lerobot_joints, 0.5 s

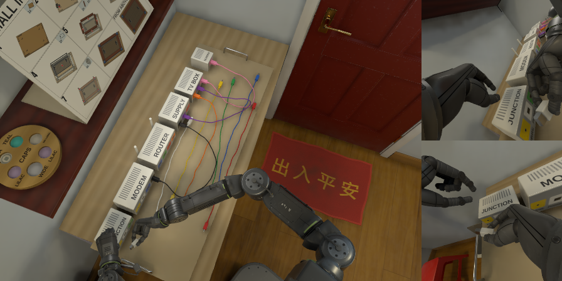R joints 79 13 -104 71 91 -16 85, 590 139 104, -22 87 -44, 93 5 -36, 2, tips 12 29 105, 14 50 106, 5 37 54, -9 36 48, -18 35 44. L joints 99 49 -120 93 17 -8 82, 650 173 164, 40 -25 -88, -75 47 -47, 3, tips 12 -28 104, 13 -51 105, 6 -37 62, -8 -34 55, -18 -33 50. Torso joints 729. Base. Camera 295 129 1397, 25 -33 -91, -76 -65 3
{"right_j1.pos": 79.3, "right_j2.pos": 12.6, "right_j3.pos": -104.3, "right_j4.pos": 70.6, "right_j5.pos": 91.2, "right_j6.pos": -15.8, "right_j7.pos": 84.9, "right_grip.pos": 3, "right_thumb_x.pos": 12.0, "right_thumb_y.pos": 29.0, "right_thumb_z.pos": 104.7, "right_index_x.pos": 13.8, "right_index_y.pos": 50.3, "right_index_z.pos": 106.0, "right_middle_x.pos": 5.3, "right_middle_y.pos": 37.1, "right_middle_z.pos": 54.5, "right_ring_x.pos": -8.8, "right_ring_y.pos": 35.6, "right_ring_z.pos": 48.5, "right_little_x.pos": -18.3, "right_little_y.pos": 34.9, "right_little_z.pos": 43.9, "left_j1.pos": 99.0, "left_j2.pos": 49.2, "left_j3.pos": -120.1, "left_j4.pos": 92.6, "left_j5.pos": 17.2, "left_j6.pos": -8.0, "left_j7.pos": 81.6, "left_grip.pos": 4, "left_thumb_x.pos": 12.4, "left_thumb_y.pos": -28.1, "left_thumb_z.pos": 104.2, "left_index_x.pos": 13.1, "left_index_y.pos": -50.7, "left_index_z.pos": 105.0, "left_middle_x.pos": 5.6, "left_middle_y.pos": -36.8, "left_middle_z.pos": 62.3, "left_ring_x.pos": -8.1, "left_ring_y.pos": -33.5, "left_ring_z.pos": 55.4, "left_little_x.pos": -17.9, "left_little_y.pos": -32.8, "left_little_z.pos": 50.4, "t1.pos": 729.2, "forward.pos": 0.0, "left.pos": 0.0, "turn_left.pos": 0.0}

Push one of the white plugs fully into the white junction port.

{"right_j1.pos": 78.5, "right_j2.pos": 14.9, "right_j3.pos": -104.7, "right_j4.pos": 75.3, "right_j5.pos": 73.8, "right_j6.pos": -16.3, "right_j7.pos": 124.3, "right_grip.pos": 0, "right_thumb_x.pos": 13.6, "right_thumb_y.pos": 43.3, "right_thumb_z.pos": 100.0, "right_index_x.pos": 15.3, "right_index_y.pos": 35.2, "right_index_z.pos": 101.0, "right_middle_x.pos": 5.3, "right_middle_y.pos": 37.3, "right_middle_z.pos": 52.9, "right_ring_x.pos": -8.9, "right_ring_y.pos": 35.5, "right_ring_z.pos": 48.4, "right_little_x.pos": -18.1, "right_little_y.pos": 35.1, "right_little_z.pos": 42.8, "left_j1.pos": 87.5, "left_j2.pos": 41.7, "left_j3.pos": -112.4, "left_j4.pos": 78.9, "left_j5.pos": 14.2, "left_j6.pos": -4.8, "left_j7.pos": 81.0, "left_grip.pos": 4, "left_thumb_x.pos": 12.3, "left_thumb_y.pos": -27.9, "left_thumb_z.pos": 104.2, "left_index_x.pos": 12.7, "left_index_y.pos": -50.7, "left_index_z.pos": 104.9, "left_middle_x.pos": 5.6, "left_middle_y.pos": -36.9, "left_middle_z.pos": 61.7, "left_ring_x.pos": -8.1, "left_ring_y.pos": -33.4, "left_ring_z.pos": 55.4, "left_little_x.pos": -17.8, "left_little_y.pos": -32.9, "left_little_z.pos": 50.5, "t1.pos": 729.7, "forward.pos": 0.0, "left.pos": -0.2, "turn_left.pos": 0.0}
